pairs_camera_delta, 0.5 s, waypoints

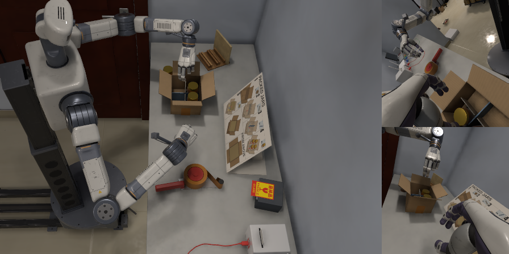R -41 40 1599, -12 18 98, 53 -82 22, 31, tips 15 24 124, 24 70 126, 6 69 125, -10 41 66, -21 39 59. L -31 -263 1789, 4 56 83, 22 -81 54, 62, tips 15 -8 124, 23 -85 126, 7 -85 125, -10 -40 66, -21 -39 60. Base. Camera 1550, 7 -58 -81

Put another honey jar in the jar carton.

R: position x=+0 y=+0 z=+0 thumb thumb_x=+0 thumb_y=+0 thumb_z=+0 index index_x=+1 index_y=+0 index_z=+0 middle middle_x=+0 middle_y=+0 middle_z=+0 ring ring_x=+0 ring_y=+0 ring_z=-1 little little_x=+0 little_y=+0 little_z=+0 | L: position x=-30 y=-41 z=-8 rotation rx=+11.8 ry=-26.2 rz=-18.0 grip=+1 thumb thumb_x=+0 thumb_y=+0 thumb_z=+0 index index_x=+0 index_y=+0 index_z=+0 middle middle_x=+0 middle_y=+0 middle_z=+0 ring ring_x=+0 ring_y=+0 ring_z=+0 little little_x=-1 little_y=+0 little_z=+0 | base forward=+0 left=+0 turn_left=+0.0
